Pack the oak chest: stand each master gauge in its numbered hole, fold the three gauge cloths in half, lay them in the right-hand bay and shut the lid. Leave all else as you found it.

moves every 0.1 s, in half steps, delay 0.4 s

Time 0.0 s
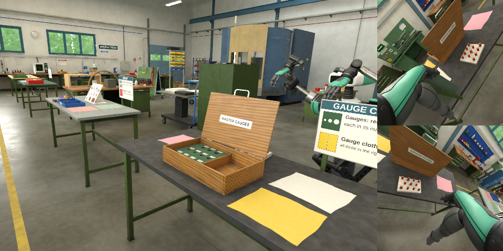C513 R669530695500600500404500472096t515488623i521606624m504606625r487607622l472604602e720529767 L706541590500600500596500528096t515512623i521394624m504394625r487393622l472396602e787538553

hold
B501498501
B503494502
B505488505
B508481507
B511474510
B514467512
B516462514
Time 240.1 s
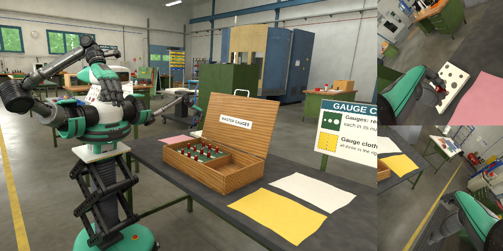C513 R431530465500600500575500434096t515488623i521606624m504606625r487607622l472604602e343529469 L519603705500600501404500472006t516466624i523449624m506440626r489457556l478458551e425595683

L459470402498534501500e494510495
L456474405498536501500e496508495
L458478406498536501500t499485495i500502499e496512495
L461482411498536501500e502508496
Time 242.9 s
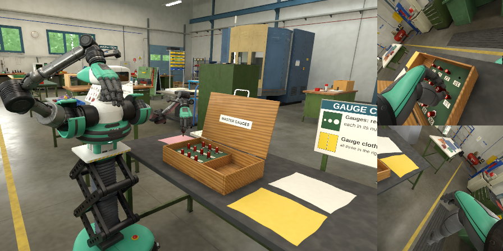C513 R431530465500600500575500434096t515488623i521606624m504606625r487607622l472604602e343529469 L492594603500600500489500599007t515466624i523448624m506440626r489457556l478458551e446591680

L482558471500516500500
L493558488e485510504
L499548498e481516505
L500532500
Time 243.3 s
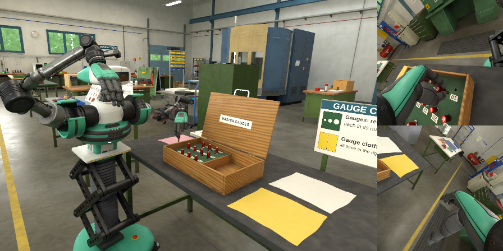C513 R431530465500600500575500434096t515488623i521606624m504606625r487607622l472604602e343529469 L485600591500600501513499599007t515466624i523448624m506440626r489457556l478458551e453586679

L498518501
L500506500
hold
hold
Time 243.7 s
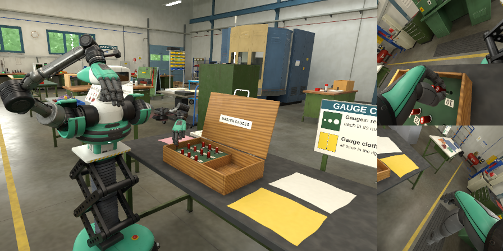C513 R431530465500600500575500434096t515488623i521606624m504606625r487607622l472604602e343529469 L484611588500600500518500598007t515466624i523448624m506440626r489457556l478458551e452587680

hold
hold
hold
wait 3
L496502501494500495500
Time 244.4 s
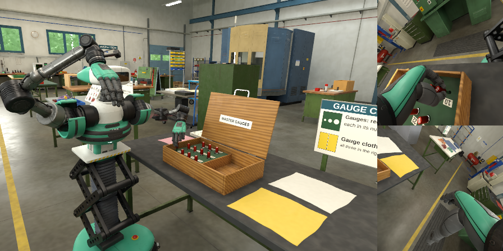C513 R431530465500600500575500434096t515488623i521606624m504606625r487607622l472604602e343529469 L484612588500600500518500598007t515466624i523448624m506440626r489457556l478458551e451587680

L492506503488500491500
L491508505489500493500
L494506502
L497504500
L500502500
hold
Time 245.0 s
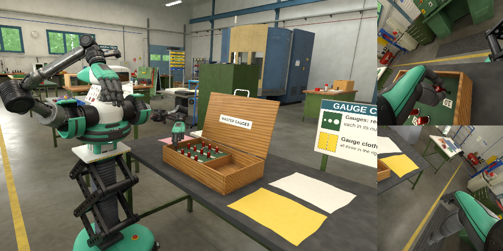C513 R431530465500600500575500434096t515488623i521606624m504606625r487607622l472604602e343529469 L483613588503600495518504598007t515466624i523448624m506440626r489457556l478458551e447589681

hold
L498500501
L500502503
L500504503
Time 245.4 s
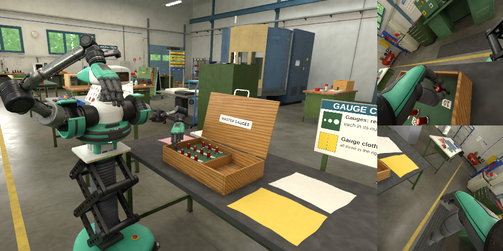C513 R431530465500600500575500434096t515488623i521606624m504606625r487607622l472604602e343529469 L482614588504600494518505598007t515466624i523448624m506440626r489457556l478458551e445590681

L500508500
L500508500
L500508500
hold
hold
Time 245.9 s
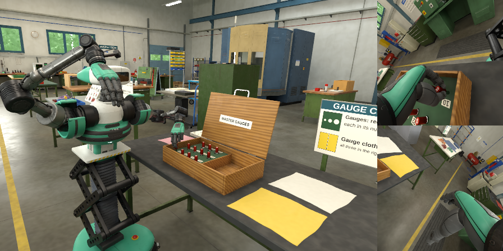C513 R431530465500600500575500434096t515488623i521606624m504606625r487607622l472604602e343529469 L482615589504600494518505598007t515466624i523448624m506440626r489457556l478458551e444591681

hold
L500506500
L500512500
L500514500e494506499
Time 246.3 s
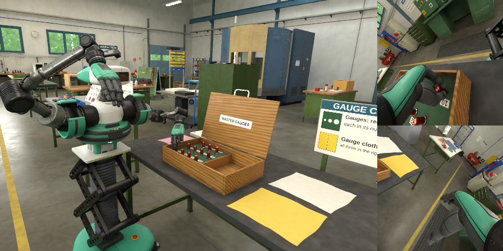C513 R431530465500600500575500434096t515488623i521606624m504606625r487607622l472604602e343529469 L482616589504600494518505598007t515466624i523448624m506440626r489457556l478458551e444590682

L500512500
hold
hold
hold
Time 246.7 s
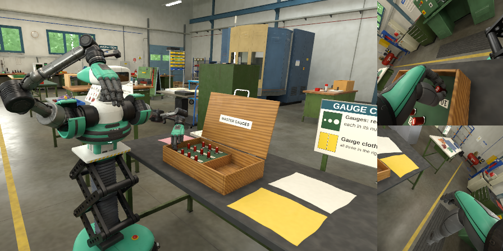C513 R431530465500600500575500434096t515488623i521606624m504606625r487607622l472604602e343529469 L482618589504600494518505598007t515466624i523448624m506440626r489457556l478458551e443590682

Lt499492498i500501500m499507497
Lt500499500i500501500m500501500
Lt500501500i500499500m500499500
Lt500501500i500498500m501499500
Lt500502500i500497500m500498500
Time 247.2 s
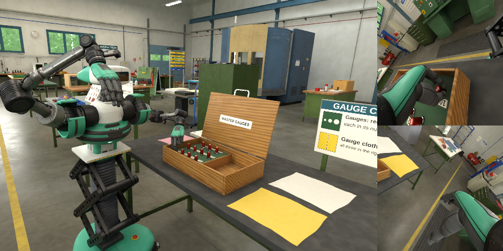C513 R431530465500600500575500434096t515488623i521606624m504606625r487607622l472604602e343529469 L482619588504600494518505598007t515466624i523448624m506440626r489457556l478458551e443591682

Lt500503500i500496500m500498500
Lt500507500i500486500m500493499r500500503l501502502
Lt500505500i500488501m500495499r500501503l500501503
Lr500502507l501502505
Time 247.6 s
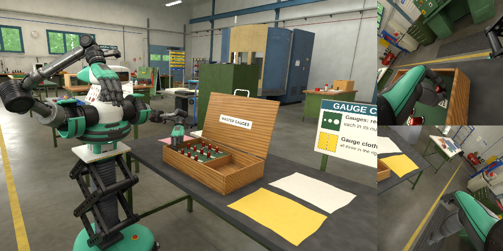C513 R431530465500600500575500434096t515488623i521606624m504606625r487607622l472604602e343529469 L482619588504600494518505598010t515468624i523447624m506438626r489457556l478458551e443591682

Lr500501504l500501504
Li500499500
Lm500501500r500500502l500500502
hold
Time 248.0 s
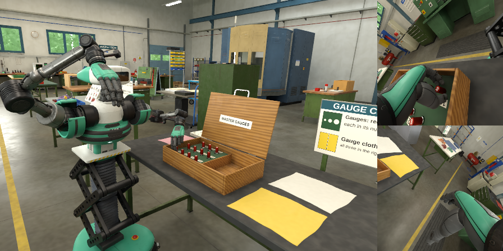C513 R431530465500600500575500434096t515488623i521606624m504606625r487607622l472604602e343529469 L482619588504600494518505598025t515474624i523435625m506432625r490458559l478459553e443591682

Lr500500502l501500502
Lr500500502
hold
Ll500501501
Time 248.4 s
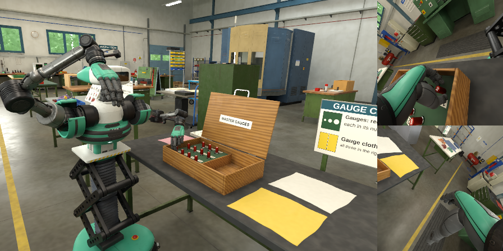C513 R431530465500600500575500434096t515488623i521606624m504606625r487607622l472604602e343529469 L482619588504600494518505598026t515474624i523433625m506432625r490459563l478460557e443591682

Lr500501501
hold
R500502500t500503501i500497501m500497500r500497500l500498501 L498498501l501500500
R504508502500498500500t500508501i500492501m500491500r500491500l500494503 L498490501
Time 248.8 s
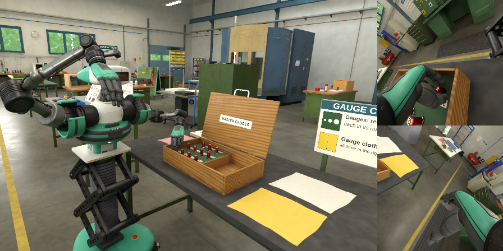C513 R431530465500600500575500434096t515488623i521606624m504606625r487607622l472604602e343529469 L482619588504600494518505598026t515474624i523433625m506433625r490459565l479460559e443591682

R509520505500496500500t500512501i500489501m500488500r500488500l500492504 L500478500
R519538508500494500500t500512500i500488500m500488500r500488500 L500458500
R526554510500492500500t500511500i500489500m500488500r500488500l501495502 L499442496e527498492
R531564514500490500500t500505500i500498500m500498500r500494500l501493503 L499430483
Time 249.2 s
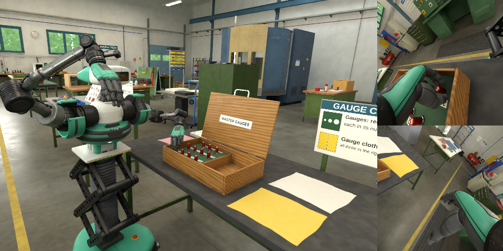C513 R431530465500600500575500434096t515488623i521605624m504606625r487606622l472604603e343529469 L482619589504600494518505598026t515474624i523433625m506433625r490460566l478461560e443591682

R531566514500488500500t501519500i500491500m500494500r500496500l500492503 L501424466
R533566513500488500500t500502500i500501500m500499500r500498500 L501424446500498500500
R533566513502488499500t500513499i500493500m500495500e504516492 L500432429500494500500
R532566515502488499500t499494500i500501500m500499500 L502448412501488502500
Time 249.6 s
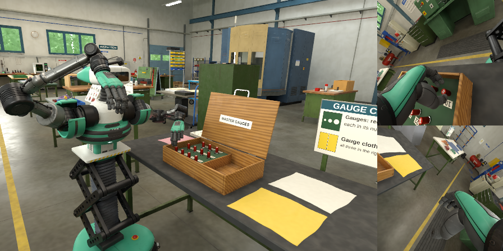C513 R434537467500600500578500437072t515503624i521590626m504590625r488590622l472595607e343531468 L482611588504600494518505598026t515474624i523433625m506433625r490460566l479461560e445590681

R531566514500490500500m500499500 L508466403501482502500
R533568513500490500500i500502500 L510486399500476503500
R534566514500488500500 L513498396500472503500
R532564515502488499500 L513504396500470503500
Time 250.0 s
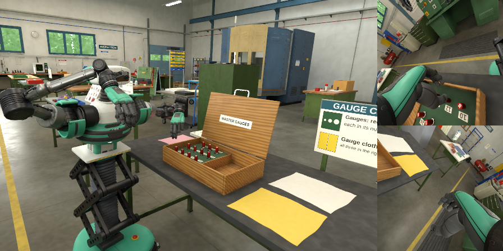C513 R442553470500600500583500445054t515516624i521584626m504586625r488586622l472588610e344536466 L482595576504600495515504599026t515474624i523433625m506433625r490460566l479461560e461581677

R532564515499488498500 L513506393501470502500
R531566514499490498500 L513506393500468500500e547420405
R531566514500490500500e519514495 L513506396498468501500e535422399
R531566514502488499500e522516496 L514504398498470501500
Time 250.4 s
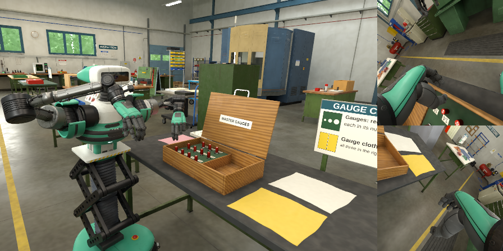C513 R448565472499600500587501451062t514509625i521585626m504585625r488586622l472588610e347539464 L484592558503600497501503600026t515474624i523433625m506433625r490460566l479461560e477562666

R532562515502488499500e522516496 L514506398500470503500
R531564514500490500500e525516496 L513506399501470502500
R528558513500490500500 L513504406501472502500
R522542508 L512502430500480500500
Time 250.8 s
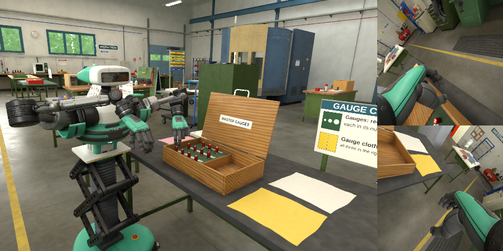C513 R454578475499600500590501457062t514509625i521586626m504585625r488586622l472588610e351543462 L487593537502600499480502598026t515474624i523433625m506433625r490460566l479461560e487546646

R513528507500496497500 L507504457499486498500
R506512505499498498500 L505502484
L502500496
R498498501500500500500
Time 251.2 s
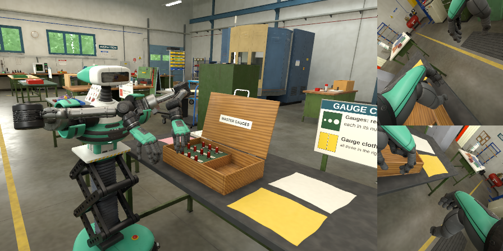C513 R461592478499600500594501466062t514509625i521586626m504585625r488586622l472588610e356546462 L489594515500600501459499591026t515474624i523433625m506433625r490460566l479461560e490535624

hold
hold
hold
L501500502
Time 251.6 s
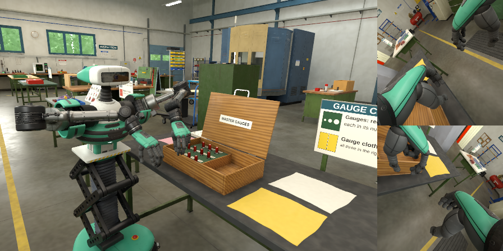C513 R462595479500600500594500467062t514509625i521586626m504585625r488586622l472588610e358548462 L490595511500600500455500589026t515474624i523433625m506433625r490460566l479461560e490534617

R499498498
hold
hold
hold
Lt500501501i500497501m500499501
